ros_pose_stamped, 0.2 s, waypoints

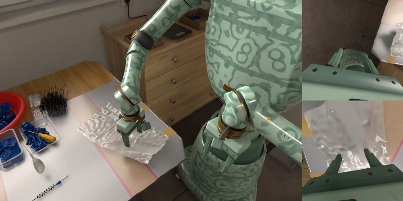R 439 -184 713, 0 0 -100, 94 33 0, 70. L 329 109 814, 18 0 -98, 0 -100 0, 60. Camera 675 274 1368, -43 -60 -67, -80 60 -3
right_pose: {position: {x: 0.4390, y: -0.1839, z: 0.7130}, orientation: {x: 0.579, y: 0.815, z: -0.002, w: 0.000}}
right_gripper: {position: 0.0701}
left_pose: {position: {x: 0.3293, y: 0.1090, z: 0.8138}, orientation: {x: 0.996, y: -0.001, z: 0.091, w: 0.002}}
left_gripper: {position: 0.0600}

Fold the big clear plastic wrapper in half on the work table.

right_pose: {position: {x: 0.4354, y: -0.1842, z: 0.7116}, orientation: {x: 0.638, y: 0.770, z: -0.005, w: -0.003}}
left_pose: {position: {x: 0.3294, y: 0.1089, z: 0.8138}, orientation: {x: 0.996, y: -0.001, z: 0.091, w: 0.002}}
